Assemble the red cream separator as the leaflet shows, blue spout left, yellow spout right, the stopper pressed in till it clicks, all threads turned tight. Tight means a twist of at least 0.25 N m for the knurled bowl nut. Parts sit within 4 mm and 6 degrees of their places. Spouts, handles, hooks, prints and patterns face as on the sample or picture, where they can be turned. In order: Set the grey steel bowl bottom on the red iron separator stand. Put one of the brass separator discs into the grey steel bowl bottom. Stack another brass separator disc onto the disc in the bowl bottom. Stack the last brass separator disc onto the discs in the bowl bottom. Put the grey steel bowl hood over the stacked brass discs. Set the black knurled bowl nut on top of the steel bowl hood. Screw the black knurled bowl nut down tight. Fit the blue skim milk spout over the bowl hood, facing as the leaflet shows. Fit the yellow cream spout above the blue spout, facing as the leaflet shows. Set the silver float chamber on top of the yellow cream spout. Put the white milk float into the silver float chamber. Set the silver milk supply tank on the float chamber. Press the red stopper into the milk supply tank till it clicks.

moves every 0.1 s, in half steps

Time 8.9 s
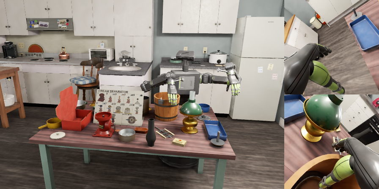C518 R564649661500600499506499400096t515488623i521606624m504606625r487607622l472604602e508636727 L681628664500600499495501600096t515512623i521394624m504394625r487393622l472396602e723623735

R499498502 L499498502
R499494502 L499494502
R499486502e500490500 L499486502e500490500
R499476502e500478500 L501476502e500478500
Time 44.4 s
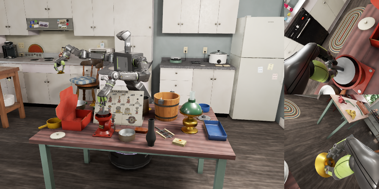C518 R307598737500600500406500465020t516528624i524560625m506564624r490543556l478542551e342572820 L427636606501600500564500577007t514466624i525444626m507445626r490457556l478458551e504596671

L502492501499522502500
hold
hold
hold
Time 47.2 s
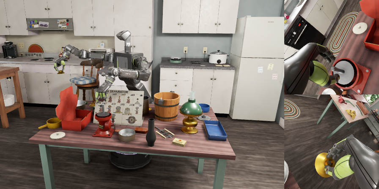C518 R307598737500600500406500465020t516528624i524560625m506564624r490543556l478542551e342572820 L425627611500600500569500573039t514480624i524426625m507426625r490459562l479461558e504594671

L459434572r500500502l500500502e489474495
L452440582500502500500r500500502
L452446588r500500502
L453460595r500500502
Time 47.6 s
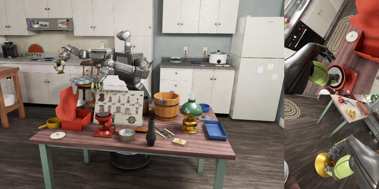C518 R307598737500600500406500465020t516528624i524560625m506564624r490543556l478542551e342572820 L414615629500600499569500572040t514481624i524426625m507426625r490459565l478461560e502590670

L455474600
L459488601r500501501
L460498605
L464506606e464502502
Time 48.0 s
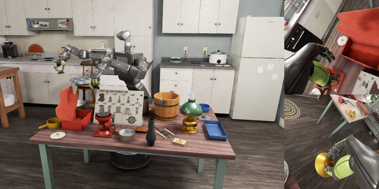C518 R307598737500600500406500465020t516528624i524560625m506564624r490543556l478542551e342572820 L405614651500600499569500572040t514481624i524426625m507426625r490460566l478461560e496590670

L464512606
L466514605500502500500
L468520605500504500500
L471522604502506501500
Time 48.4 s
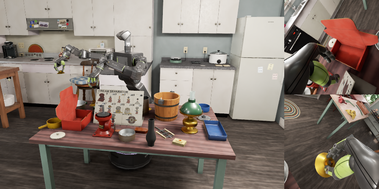C518 R307598737500600499406500465020t516528624i524560625m506564624r490543556l478542551e342572820 L397617674500600499571501571040t514481624i524426625m507426625r490460566l478461560e487592671

L471526604502506499500
L471528604500506500500e441512517
L473528603500506500500
L473530603500506500500
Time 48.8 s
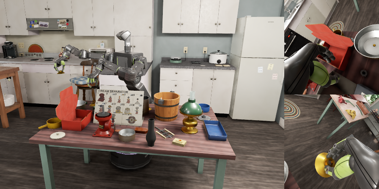C518 R307598737500600499406500465020t516528624i524560625m506564624r490543556l478542551e342572820 L391624697500600499574500567040t514481624i524426625m507426625r490460566l478461560e475596675

L473532603500508500500
L475534603500508500500
L475536603500506500500
L476538601500506500500e436520544
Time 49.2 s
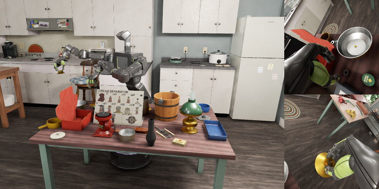C518 R307598738500600499406500465020t516528624i524560625m506564624r490543556l478542551e342572820 L384632719500600499577500564040t514481624i524426625m507426625r490460566l478461560e460601683

L476540599502506501500e438520549
L475542597502506501500e441524554
L475546597500506500500e444526559
L478550593499506502500e450524561
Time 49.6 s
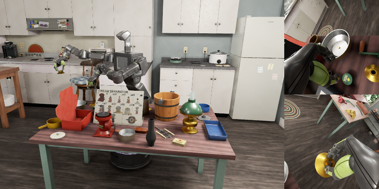C518 R307598738500600499406500465020t516528624i524560625m506564624r490543556l478542551e342572820 L378642741500600499580500560040t514481624i524426625m507426625r490460566l478461560e447606694

L479556590499506502500e457518558
L482568578500506500500e466522555
L485580567500506500500
L491594545501506502500e500560544
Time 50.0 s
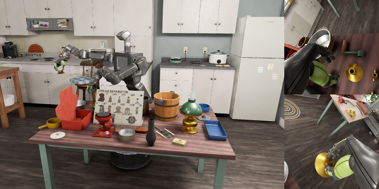C518 R307598738500600499406500465020t516528624i524560625m506564624r490543556l478542551e342572820 L374659757501600499583500556040t514481624i524426625m507426625r490460566l478461560e439612707

L494600527501506502500e524582540
Rt500507499i498494499m500497499 L501592511e536586535
L504578501500502500500e534566528
L505558497e528546520
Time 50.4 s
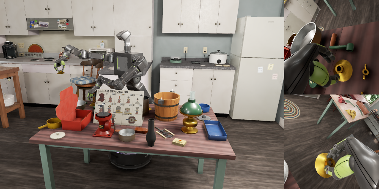C518 R307598737500600499406500465020t515527624i523560625m506564624r490543556l478542551e342572820 L373678759501600499584500554040t514481624i524426625m507426625r490460566l478461560e445628715

L502536499e522534517
L502516499499500502500
L502502501
hold
Rt501509498
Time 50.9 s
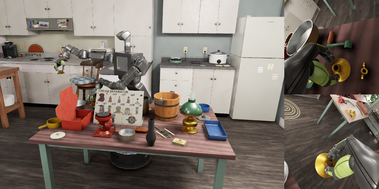C518 R307598738500600499406500465020t515527624i523560626m506564624r490543556l478542551e342572820 L373682759500600499584501554040t514481624i524426625m507426625r490460566l478461560e448633717

hold
Ri499494498
L504498499
L505498497
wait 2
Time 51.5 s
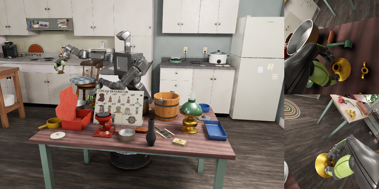C518 R307598737500600499406500465020t515527624i523560625m506564624r490543556l478542551e342572820 L373682759500600499584501554040t514481624i524426625m507426625r490460566l478461560e448633716

hold
L502506499
L501516496t501495500i500505500m500505500
L501520496502500501500
L501518498i500505500m500505500
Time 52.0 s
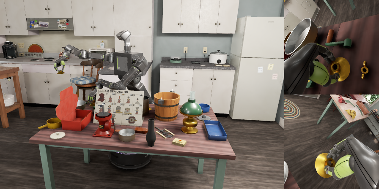C518 R307598738500600499406500465020t515527624i523560625m506564624r490543556l478542551e342572820 L373685758500600500584500554033t515478624i524430625m507430625r490460566l478461560e449634717

L502510501t500497500i500505500m500505500
Lt500497500i500505500m500505500
Lt500497500i500505500m500499500
Lt500496500i500506500
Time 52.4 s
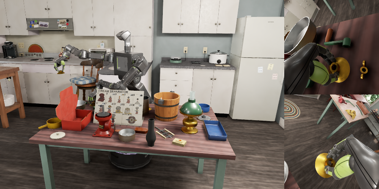C518 R307598738500600499406500465020t515527624i523560625m506564624r490543556l478542551e342572820 L373686758500600500584500554027t515476624i524435626m507433625r490460566l478461560e449634717

Lt500498500i500501500m500502500
Lt501494499i499504499m500505499r500500499l501500499
Lt501493498r500500497l501500497
Lt501491498i499505498m499504499
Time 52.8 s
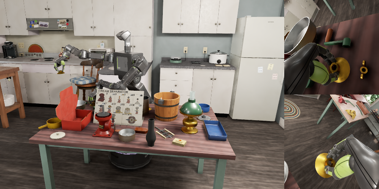C518 R307598738500600499406500465020t515527624i523560625m506564624r490543556l478542551e342572820 L373686758500600500584500554024t515475624i524436626m507435625r490460565l479461559e449634717

Lr500500497l500500497
Lr500499498
Li500504499r500499498l500499498
hold
L502498499
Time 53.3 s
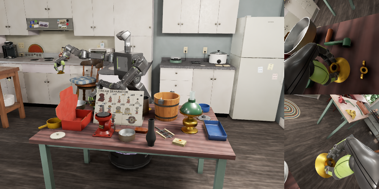C518 R307598738500600499406500465020t515527624i523560625m506564624r490543556l478542551e342572820 L373686758499600500584501554023t515475624i524437625m506436625r490459561l479460555e449634717

L502486499
L502472499
L502450501i499505499m500503500r500499499l500500499
L502430501t501492498i499507498m500503499r500499498l500499498
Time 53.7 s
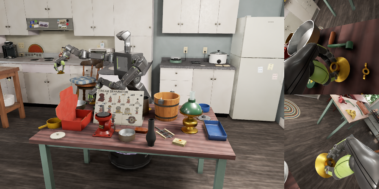C518 R307598737500600499406500465020t515527624i523560625m506564624r490543556l478542551e342572820 L373678758500600500584500554020t515473624i524436626m506439624r490459560l479460554e449633716

L502410501t502490498i498508498r500499497e479468488
L502398499t502489498m500502499l500499498e469448479
L502392494i498508498r499499498l500499498e459422468
L503390490t502488497i499509497m500503499r499499498e457400461
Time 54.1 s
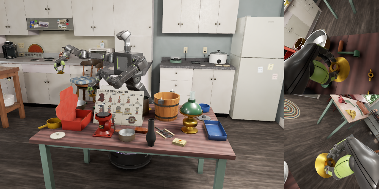C518 R307598738500600499406500465020t515527624i523560625m506564624r490543556l478542551e342572820 L373660758499600500584501554019t514472624i524436626m506439624r490458558l478459552e443622711

L505392481500498500500t502488497i499510497m500504499e466390457
L507394469e480384455
L507402452500496500500t503487497e495382451
L509410438500494500500e513382446
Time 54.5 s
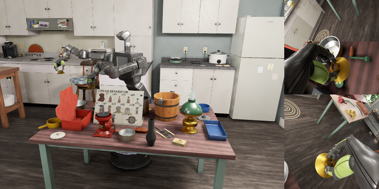C518 R307598738500600499406500465020t515527624i523560625m506564624r490543556l478542551e342572820 L374635749499600499583501556018t514472624i524437625m506440624r490457556l478458551e438597701

L512420429502494501500e530402446
L513428418502494501500e541436449
L514438413500494500500
L514444406500494500500
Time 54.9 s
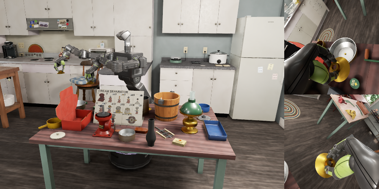C518 R307598737500600499406500465020t515527624i523560625m506564624r490543556l478542551e342572820 L377621731499600500580501560018t515472624i524436625m506440624r490457556l478458551e447581689

L514452404500494500500
L515456402500494500500
Rm500499500 L517462401498494499500
L521464398498494499500e557482468
